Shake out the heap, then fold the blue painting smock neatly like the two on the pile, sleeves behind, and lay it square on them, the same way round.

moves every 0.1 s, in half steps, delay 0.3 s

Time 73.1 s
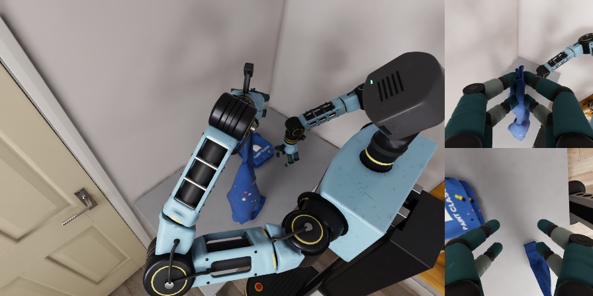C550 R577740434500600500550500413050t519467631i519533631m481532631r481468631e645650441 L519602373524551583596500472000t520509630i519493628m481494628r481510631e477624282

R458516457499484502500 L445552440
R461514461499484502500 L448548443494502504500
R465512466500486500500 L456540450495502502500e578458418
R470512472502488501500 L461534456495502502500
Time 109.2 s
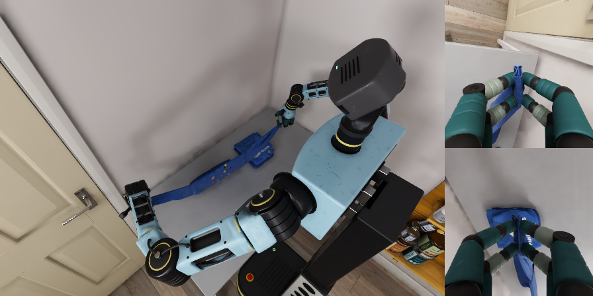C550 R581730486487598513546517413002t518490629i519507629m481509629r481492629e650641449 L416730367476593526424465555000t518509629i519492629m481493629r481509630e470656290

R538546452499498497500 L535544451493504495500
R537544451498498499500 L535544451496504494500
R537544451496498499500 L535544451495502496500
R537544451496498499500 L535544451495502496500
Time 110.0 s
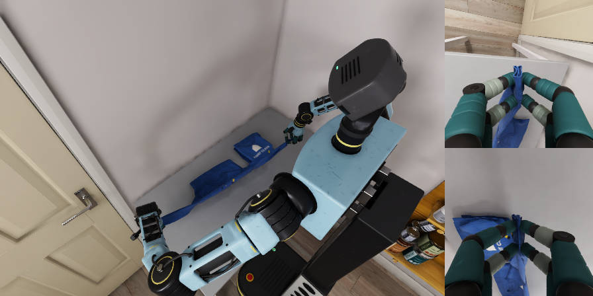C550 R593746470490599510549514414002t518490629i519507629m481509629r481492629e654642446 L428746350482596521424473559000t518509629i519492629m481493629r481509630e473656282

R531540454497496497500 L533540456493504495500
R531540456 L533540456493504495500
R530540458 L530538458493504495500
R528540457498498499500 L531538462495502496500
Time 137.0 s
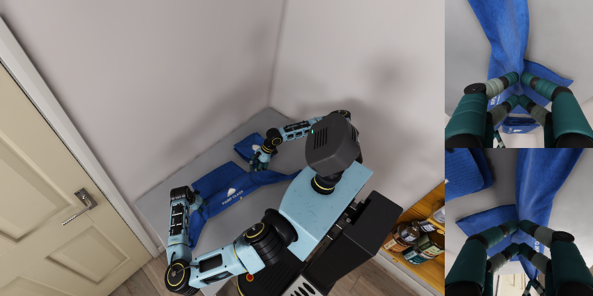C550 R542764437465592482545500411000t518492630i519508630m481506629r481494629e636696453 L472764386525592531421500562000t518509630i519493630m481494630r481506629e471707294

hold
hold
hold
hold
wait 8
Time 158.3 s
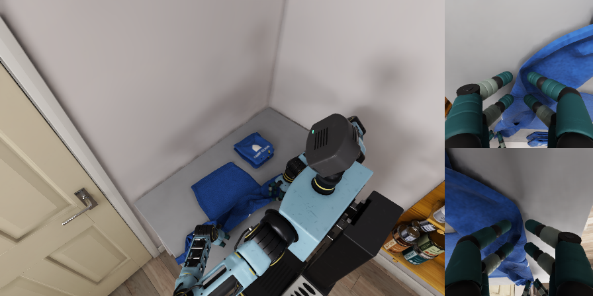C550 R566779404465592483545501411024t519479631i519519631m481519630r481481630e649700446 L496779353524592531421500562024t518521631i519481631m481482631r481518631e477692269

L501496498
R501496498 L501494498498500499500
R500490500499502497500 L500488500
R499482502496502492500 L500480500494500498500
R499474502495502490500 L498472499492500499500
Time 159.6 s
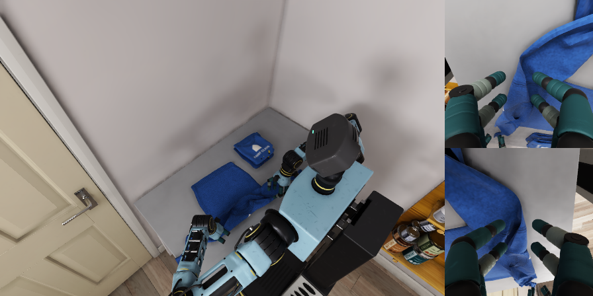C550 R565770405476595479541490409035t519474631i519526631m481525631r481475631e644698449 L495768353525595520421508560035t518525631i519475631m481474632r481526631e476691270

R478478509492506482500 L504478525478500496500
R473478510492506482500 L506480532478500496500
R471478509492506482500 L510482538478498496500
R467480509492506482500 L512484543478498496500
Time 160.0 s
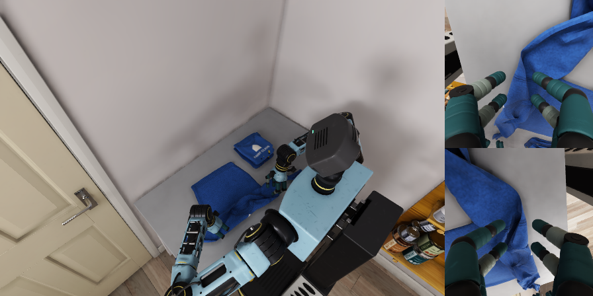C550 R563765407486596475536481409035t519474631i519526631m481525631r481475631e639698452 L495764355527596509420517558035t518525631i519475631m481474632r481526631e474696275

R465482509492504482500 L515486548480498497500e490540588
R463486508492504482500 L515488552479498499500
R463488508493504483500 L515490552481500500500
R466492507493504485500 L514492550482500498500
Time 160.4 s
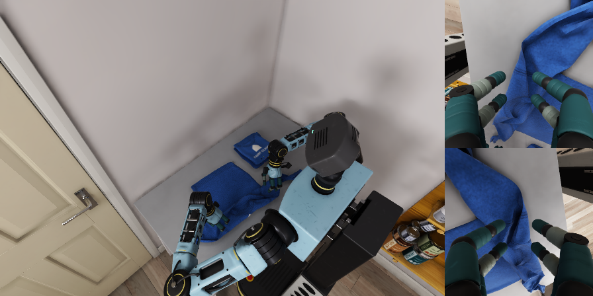C550 R558761409496595470531473409035t519474631i519526631m481525631r481475631e631700454 L496761361530595497421527555035t518525631i519475631m481474632r481526631e472705287

R470494506494504487500 L513496541486498497500
R475496504494504492500 L511498534490498499500
R482498502498502495500 L509498522494498500500
L506498513496500501500
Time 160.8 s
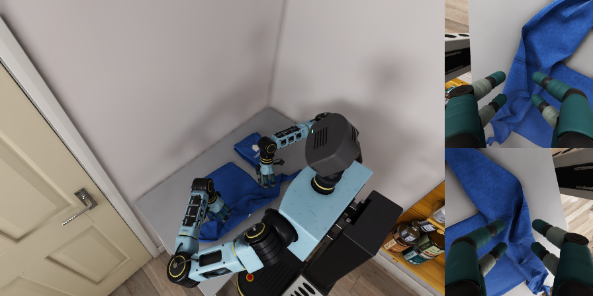C550 R552759410505594466525466410035t519474631i519526631m481525631r481475631e621701455 L498759370531594486421534551035t518525631i519475631m481474632r481526631e471710302

R496498499501500498500 L504498506
hold
hold
hold
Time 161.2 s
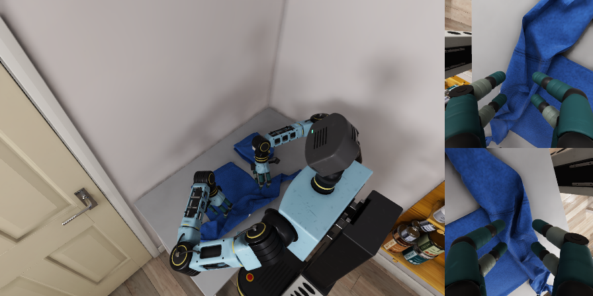C550 R548759411509593464523463410035t519474631i519526631m481525631r481475631e616702454 L499759374532593481421537548035t518525631i519475631m481474632r481526631e472712309

R503504497500502500500 L503504499
R505508491500504500500 L505508498500498500500
R508516484500508500500 L508516494500494500500
R511524476500510500500 L513522492500490500500
R513528471500512500500 L514528490500488500500
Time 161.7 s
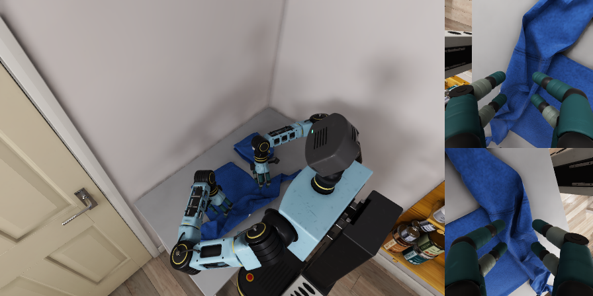C550 R548759411509593464522463410035t519474631i519526631m481525631r481475631e616702454 L500759375532593481421537548035t518525631i519475631m481474632r481526631e472712310

R513530469499512502500 L516530491502488501500
R513530469499514502500 L516530491502488501500
R513530469499514502500 L516530491502490501500
R513530469500512500500 L516532491500488500500
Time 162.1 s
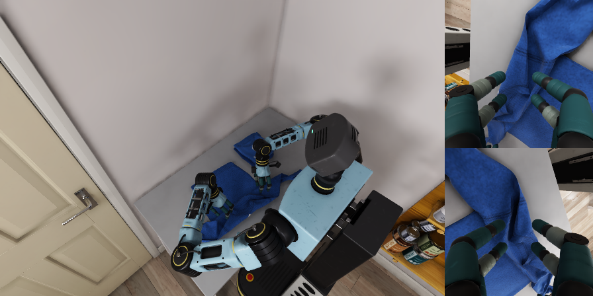C550 R549763408507593463517463409035t519474631i519526631m481525631r481475631e617704454 L501762374533593482419538544035t518525631i519475631m481474632r481526631e473714308

R513530471500512500500 L515530493500488500500
R509524476500510500500 L511524493
R507516481 L508516494500494500500
R506508489500504500500
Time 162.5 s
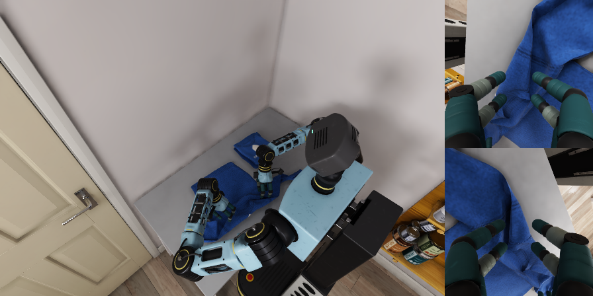C550 R551768402504593463510462408035t519474631i519526631m481525631r481475631e619707452 L504768373534593485416537539035t518525631i519475631m481474632r481526631e474715305

R504504495
hold
hold
hold
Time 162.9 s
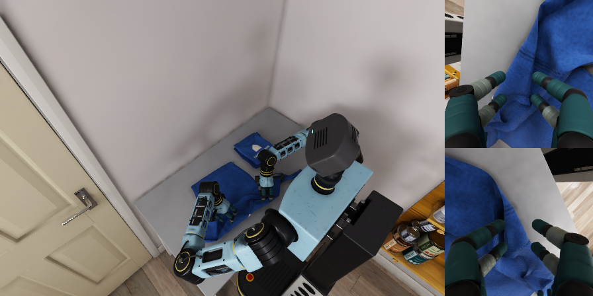C550 R552771399502593462506462408035t519474631i519526631m481525631r481475631e620709451 L505771372535593486414537535035t518525631i519475631m481474632r481526631e475716304

R501500498 L503502499
R501504498502500501500 L503504499
R501506498 L503506499
R501510496504500501500 L503508499
R501512496504500499500 L503512499
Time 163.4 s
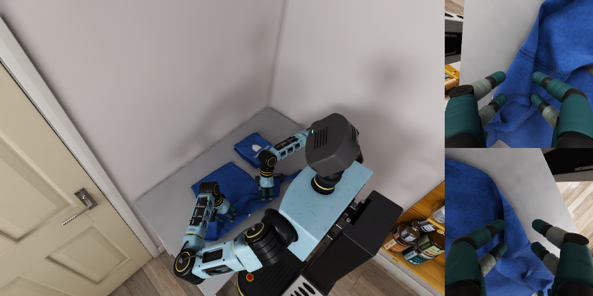C550 R552771399502593463506462407035t519474631i519526631m481525631r481475631e620709451 L505771372535593486414537535035t518525631i519475631m481474632r481526631e475716304

R501514496506500500500 L503512499
R503514499506500500500 L501514498
R503514497 L501512498
R501514496506500502500 L503514499
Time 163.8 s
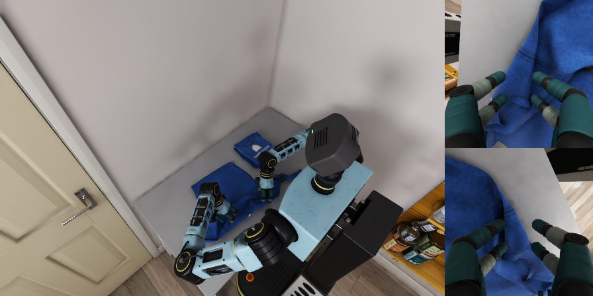C550 R552773399502593464506464407035t519474631i519526631m481525631r481475631e619709451 L506773372535593486414538535035t518525631i519475631m481474632r481526631e475717304

R501512496 L503512499
R501512496506500500500 L503514499
R501512496 L503512499
R501514496506500500500 L503512499
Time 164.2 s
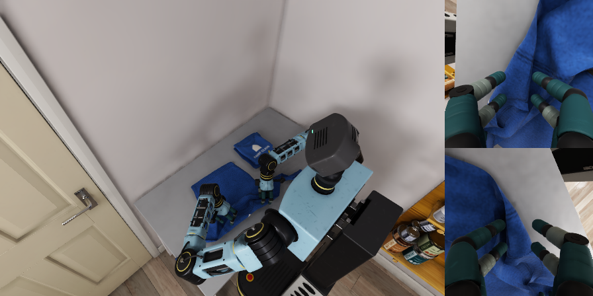C550 R552776398502595467506467406035t519474631i519526631m481525631r481475631e619710451 L506776372535593486414538535035t518525631i519475631m481474632r481526631e476718304

R501514496 L503512499
R503514497506500502500 L503512499
R503510499 L503510499
R501508498504500501500 L503508499
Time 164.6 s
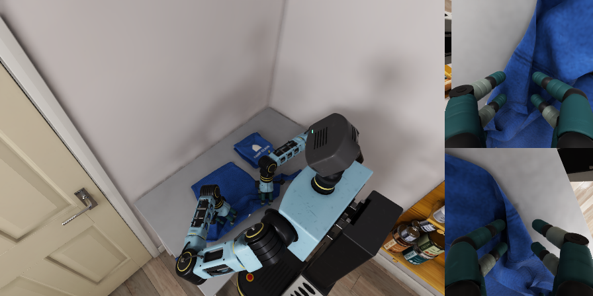C550 R552778398502595470506470405035t519474631i519526631m481525631r481475631e618711450 L506778372535593486414538535035t518525631i519475631m481474632r481526631e476718304

R501504496 L503504497
R500502494 L506502496
R501498492 L510498495
R501498490 L513498494
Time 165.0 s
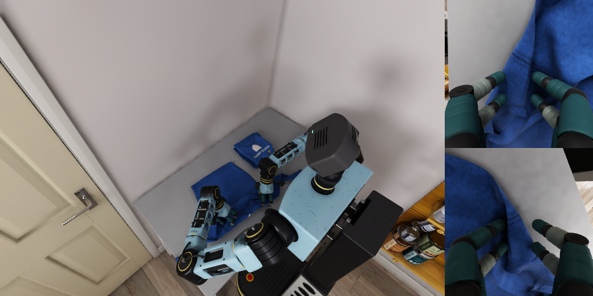C550 R553780398501596472506472404035t519474631i519526631m481525631r481475631e618712450 L506780372535593486414538535035t518525631i519475631m481474632r481526631e476719304

R502498488 L513498492
R503498486 L513498492
R503498486 L513498492
R502498488 L513498492
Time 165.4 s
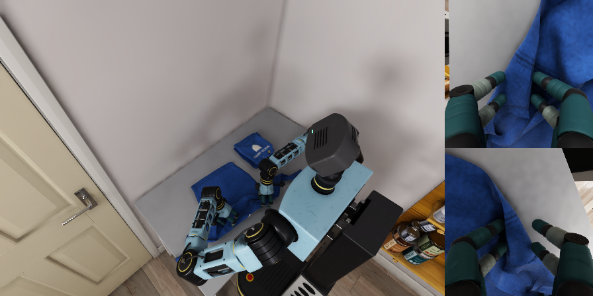C550 R553780397501596473506473404035t519474631i519526631m481525631r481475631e617713449 L507780371535593486414537535035t518525631i519475631m481474632r481526631e477719304

R501500490 L511500493
L508500494
hold
hold
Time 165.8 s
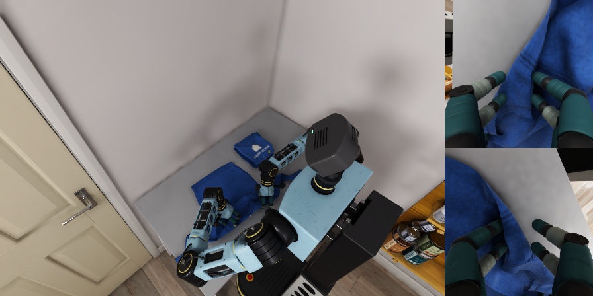C550 R553780395501596473506473404035t519474631i519526631m481525631r481475631e616713449 L509779370535593486414537535035t518525631i519475631m481474632r481526631e477719303

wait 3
Rt500502500i500498500m500499500r500502500 L503498499t500499499i500502499m500503499r500497499
Rt500509498i500488497m500488497r500512497 Lt500492498i500513496m500514496r500487496
R503498497t500515495i500478493m500479493r500522493 Lt500486496i500522492m500523492r500477492
Rt500516494i500475491m500476491r500524491 L503500499t500483495i500525490m500525490r500475490
Rt500514495i500479491m500480492r500520491 Lt500484494i500523490m500522490r500477490
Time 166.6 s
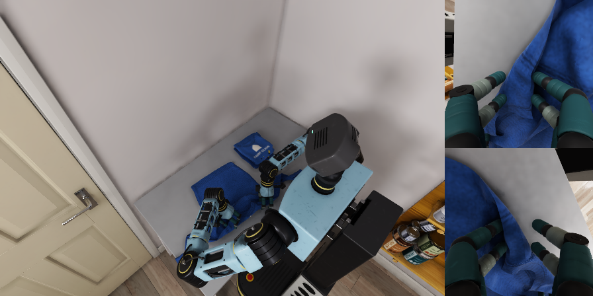C550 R553780394501596473506473404035t519475631i519525631m481525631r481475631e616713449 L510780370535593486414537535034t518525631i519475631m481475631r481525631e477719303

R501500498t500508498i500490496m500489496r500510496 L503500497t500490497i500513495m500514494r500486494
R501500498t500509498i500489495m500486495r500514494 Lt500490497i500513495m500516493r500484493
R501500496t500510497i500487494m500485494r500515493 L505498498r500483492
Rt500509497i500487495m500486494r500515494 Li500512495m500515493r500484493
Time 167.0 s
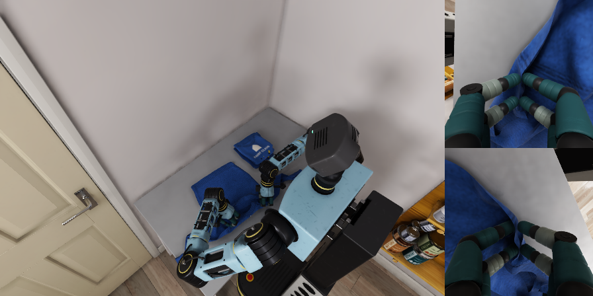C550 R553780394501596473506473404000t519489627i519506626m481509626r481492626e616713449 L510780370535593486414537535000t518511627i519495624m481493626r481508626e477719303

Rt500513495i500481491m500480490r500520490 Lt500486494i500517491m500520489r500479489
Rt500515493i500479488m500478487r500523487 L503500497t500484493i500519489m500522487r500477487
Rt500516492i500478487m500476486r500524486 Lm500523487
R501500496t500517492i500477486r500525485 L503500497t500483492i500520488m500524486r500477486
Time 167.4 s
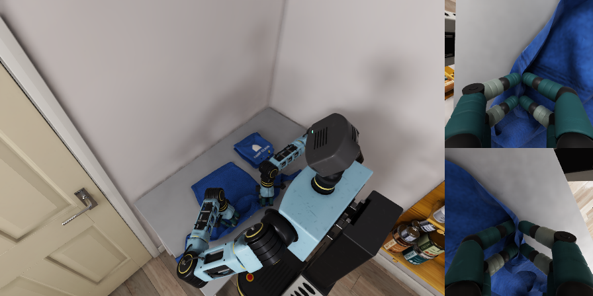C550 R553780394501596473506473404000t519490628i519507627m481508627r481492628e616714449 L511779369535593486414537535000t518511628i519495626m481493627r481508627e477719303

Lr500476486
L505500498
R501498496 Li500521488
Rt500517491m500475485 Lr500476485
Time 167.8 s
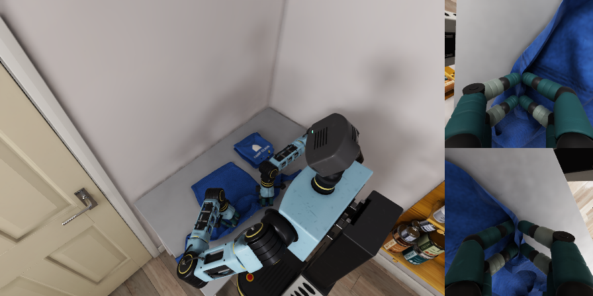C550 R553780393501596473506473404000t519490629i519506628m481508628r481492628e616714449 L511780369535593486414537535000t518511629i519495626m481493628r481508628e477719302

Lm500524485
hold
hold
hold
hold
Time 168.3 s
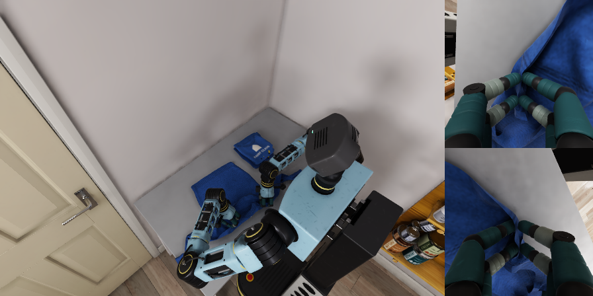C550 R553780393501596473506473404000t519491629i519506628m481508628r481492628e616714448 L511780369535593486414537535000t518511629i519495627m481493628r481507628e477719302

hold
L503496499
R503490499e494484504 L503488499e497488501
R503474499e494470504 L501474498e497472501
R502456501e495456502 L501456498e497458501
R500440500e497448501 L501442498e498450499
R501438498e497446501 L503438499e500446500
R501438498e497444501 L502440501e499446502
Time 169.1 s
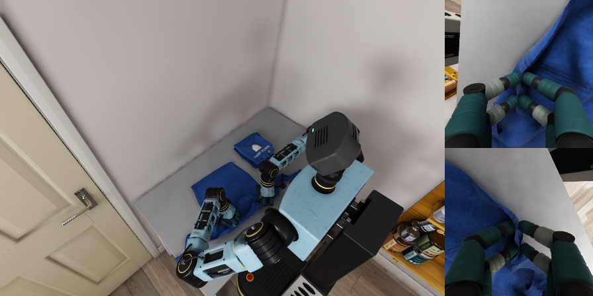C550 R553778393501596473506473404000t519491629i519506628m481508628r481492628e615712449 L511777369535593486414537535000t518511629i519495627m481493628r481507628e477718302

R503444499e498446499 L502444501e499446502
R503448499e498448499 L502448501e500448500
R503450499e498450499 L503448499e500448500
R503450499e498450499 L503450499e500450500
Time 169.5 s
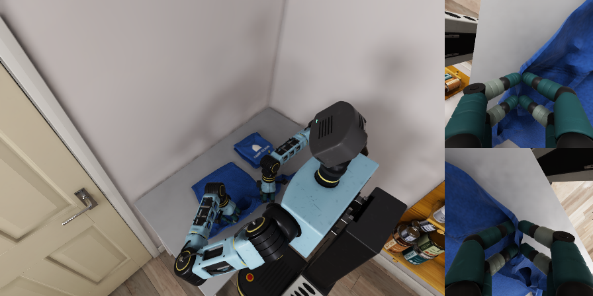C550 R553767393501596473506473404000t519491629i519506628m481508628r481492628e615703449 L511767369535593486414537535000t518511629i519495627m481493628r481507628e477709302

R501450498e498450499 L501450498e500450500
R501452498e498450499 L501452498e502450501
R500460500e497452497 L501460498e504452501
R503474499e499468497 L503474499e504466501
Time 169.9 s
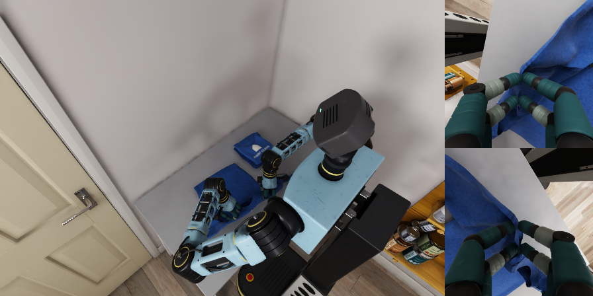C550 R553759393501596473506473404000t519491629i519506628m481508628r481492628e615694449 L512758369535593486414537535000t518511629i519495627m481493628r481507628e477700302

R503488499 L503488499
hold
hold
hold
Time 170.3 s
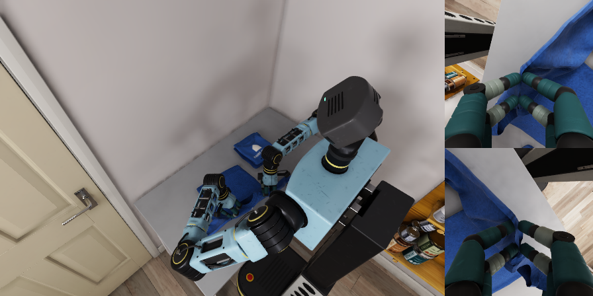C550 R553753393501596473506473404000t519491629i519506628m481508628r481492628e615686449 L511752369535593486414538535000t518511629i519495627m481493628r481507628e477692302

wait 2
R503498499500498500500 L501498498502502501500
R502498501502494501500 L501498498503504503500
R501498503504490501500 L499498497504508506500
R499496502508486503500 L499496496506514508500
R501496503510480501500 L498496495509520512500
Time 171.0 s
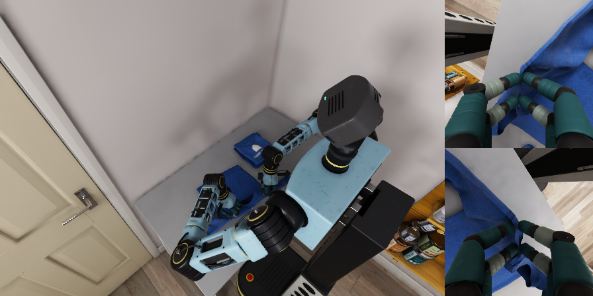C550 R553753393501596473507473404000t519491629i519506628m481508628r481492628e615686449 L511752369534593486414537536000t518511629i519495627m481493628r481507628e477692302

R501494504514476503500 L498494493510524514500t500482491
R500494506513472505500 L496494492512526515500
R498494506513472505500 L496494492512528515500
R501494504513472505500 L496494492512528515500
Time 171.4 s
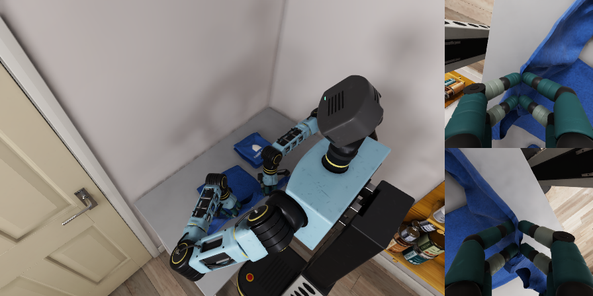C550 R553752394503597477516477404000t519491629i519506628m481508628r481492628e614685449 L511752368529595487416531544000t518511629i519495627m481493628r481507628e477691302

R501494504513472505500 L496496492511528517500
R501494504513472505500 L496496492511528517500
R500494506513472505500 L496496492511528517500
R500494506513472505500 L496494492512528515500
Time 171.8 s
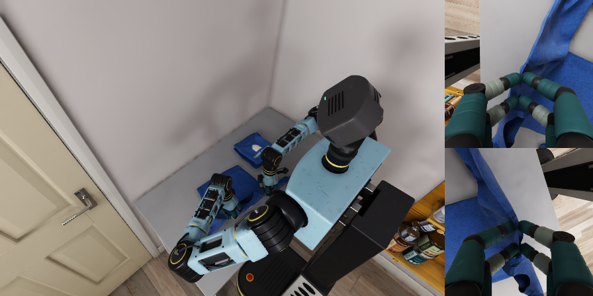C550 R552751395503599485532485406000t519491629i519506628m481508628r481492628e611684449 L510751367518598490422521559000t519511629i519495627m481493628r481507628e476690301

R500494506513472505500 L496494492512526515500
R501496504513474505500 L496496492512524515500m500524485
R501496503511478504500 L498496493510520512500
R501496503508484503500 L500498494507516509500r500475485
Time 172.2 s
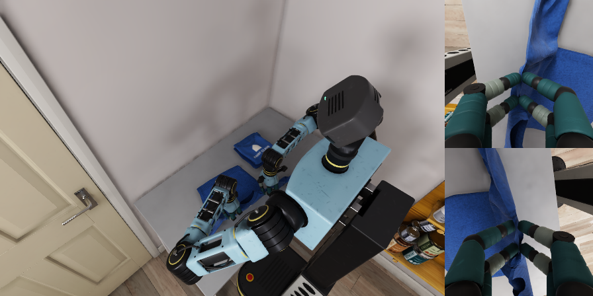C550 R552751397502600493547493412000t519491629i519506628m481508628r481492628e608683450 L508751366508600495431509572000t519511629i519495627m481493628r481507628e475688300

R502498501506490502500 L499498496504510506500
L501498498
hold
hold
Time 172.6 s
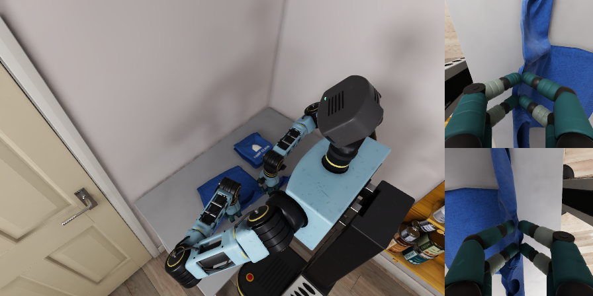C550 R552750397500600499558499418000t519491629i519506628m481508628r481492628e606682450 L508750366501600500440501580000t519511629i519495627m481493628r481507628e474687297

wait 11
R502496501 L501496498
R502486501e497486501 L501488498e500488500
R503470499e497470501 L501470498e500470500
R503452499e497454501 L503452499e499454502
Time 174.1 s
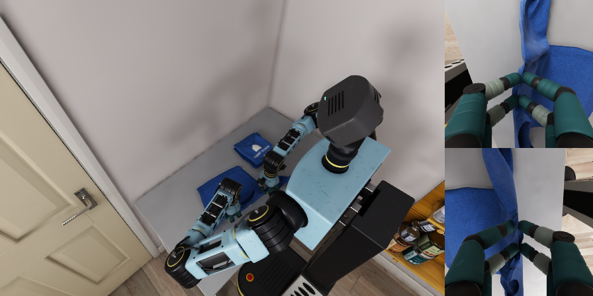C550 R552750397500600500559500419000t519491629i519506628m481508628r481492628e606682450 L508750366500600500441500581000t519511629i519495627m481493628r481507628e474687297

R503438499e499444502 L503438499e497446501
R503438499e499444502 L503438499e499446502
R503442499e500446500 L501442498e499446502
R502448501e500448500 L501446498e500448500
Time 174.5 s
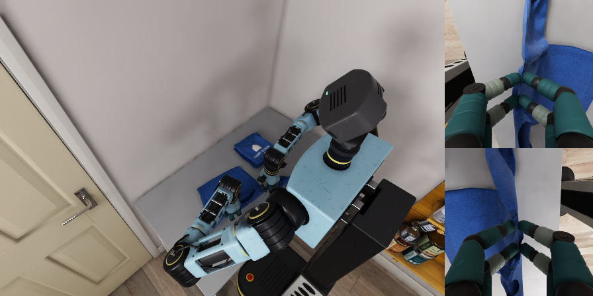C550 R552745397500600500559500419000t519491629i519506628m481508628r481492628e605678450 L508745366500600500441500581000t519511629i519495627m481493628r481507628e474683297

R502448501e500448500 L501448498e500448500
R502456501e498450499 L503454499e502450501
R503470499e499462497 L503470499e502460501
hold
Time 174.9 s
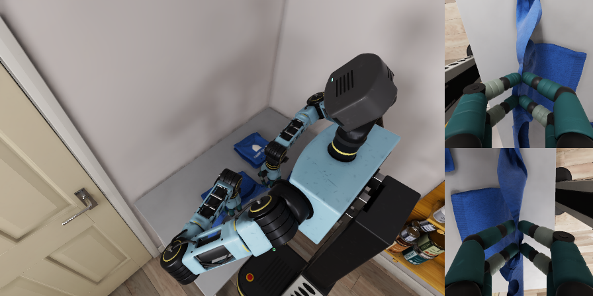C550 R552735398500600500559500419000t519491629i519506628m481508628r481492628e605669450 L508735365500600500441500581000t519511629i519495627m481493628r481507628e474674297

hold
hold
hold
hold
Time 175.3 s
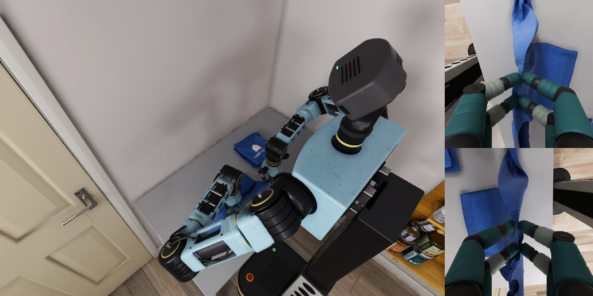C550 R552730398500600500559500419000t519491629i519506628m481508628r481492628e605662450 L508730365500600500441500581000t519511629i519495627m481493628r481507628e474667297

hold
hold
hold
hold
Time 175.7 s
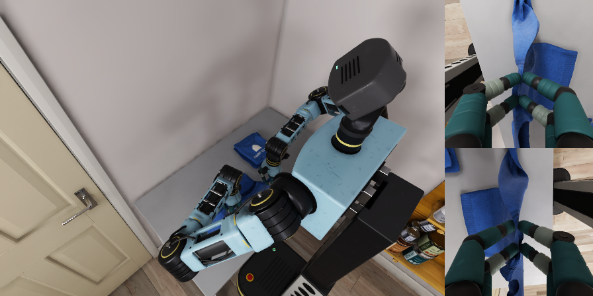C550 R552730398500600500559500419000t519491629i519506628m481508628r481492628e605662450 L508730365500600500441500581000t519511629i519495627m481493628r481507628e474667297

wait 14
R502494501 L502494501
R500488500502500501500 L502488501501502503500
R499478502504500501500 L499478502503502503500
R499468502507500505500 L499468504507500505500
R496454505508500507500 L497454508509500505500
R495444509510500508500 L495442509510500508500
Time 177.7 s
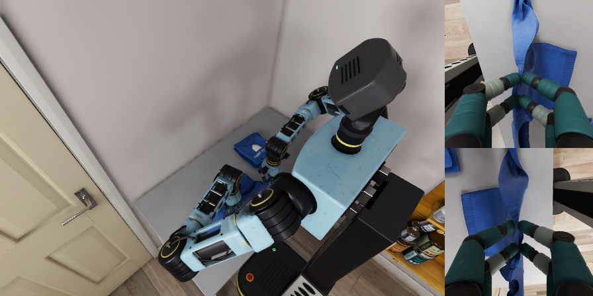C550 R552729398500600500559500419000t519491629i519506628m481508628r481492628e605662450 L508729366500600500441500581000t519511629i519495627m481493628r481507628e474667297

R491430514512500508500 L493430514511500510500
R487420519514500509500 L489420519513500511500
R484414522516500510500 L485414524515502512500
R482412526517500511500 L484412526515502512500
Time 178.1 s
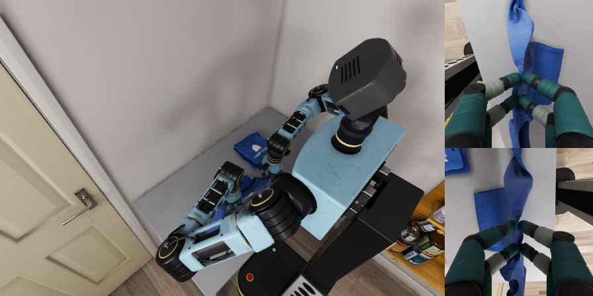C550 R551723399497600504559505419000t519491629i519506628m481508628r481492628e605660451 L507723367497600505441494581000t519511629i519495627m481493628r481507628e473665297

R480414527517500511500 L483414530515502512500
R479414529517500511500 L483416530515500512500
R477416530516500510500 L480416533513500511500
R475416534512500508500 L477416534512500508500
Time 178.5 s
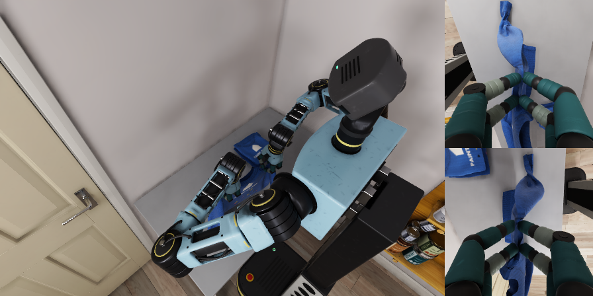C550 R548709403491599513558516420000t519490629i519506628m481508628r481492628e602654453 L504709371491599513443484580000t519511629i519496627m481493628r481507629e471661298

R474418537510500508500e494448511 L473416539510500508500
R470418542508500507500e496432511 L472418543510500508500
R468420548509500505500e502430513 L470418549508500507500
R465420551509500505500 L467420552508500507500e483456543
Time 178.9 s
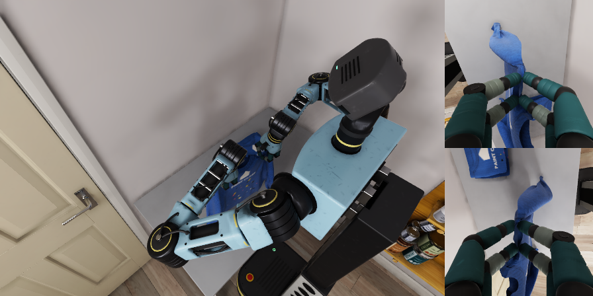C550 R543694408485597521557526422000t519490629i519506628m481508628r481492628e600647455 L500695377485597521444474579000t519511629i519496626m481493628r481507629e468657303

R461420554508500507500 L463420555509500505500e485452541
R459420555510500508500 L460420558509500505500e485444537
R457422561510500508500 L458420559508500507500e486442538
R456424563511500506500 L457422561508500507500
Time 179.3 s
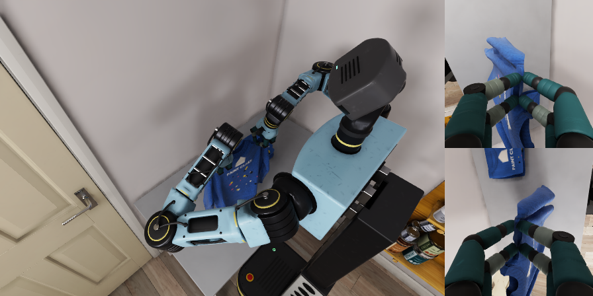C550 R538681416482595526556531423000t519490629i519506628m481508628r481492628e600636457 L495681385481595526445468577000t519511629i519496626m481493628r481507629e466653310

R459430562509500505500 L458430559508500507500
R463438555507500505500 L461438554509500505500
R469450546507500505500 L467450545507500505500
R475460535 L475460535507500505500
